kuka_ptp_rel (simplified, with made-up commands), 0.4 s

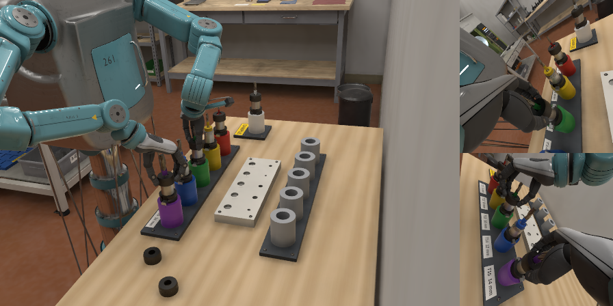R joints 45 69 -80 134 31 -46 39, 324 -195 149, 0 0 -100, 77 64 0, 35, tips 11 22 125, 25 72 126, 6 72 126. L joints 72 -6 -98 70 93 -109 -145, 323 4 150, 0 1 -100, 69 -72 0, 33, tips 15 -22 124, 25 -71 125, 6 -70 124. Torso joints 476. Base. Camera 805 -1008 702, -31 83 -47, 95 32 -6

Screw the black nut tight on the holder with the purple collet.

R: PTP_REL {A1 -3.37, A2 -1.08, A3 2.40, A4 1.84, A5 -6.65, A6 -5.52, A7 9.89}
R: GRIP(17.6)
R: SET_thumb({thumb_x -0.3, thumb_y 26.0, thumb_z -9.5})
R: SET_index({index_x -1.6, index_y -8.6, index_z -2.9})
R: SET_middle({middle_x -0.1, middle_y -11.2, middle_z -4.2})
L: GRIP(18.1)
L: SET_thumb({thumb_x 1.3, thumb_y -0.9, thumb_z 0.0})
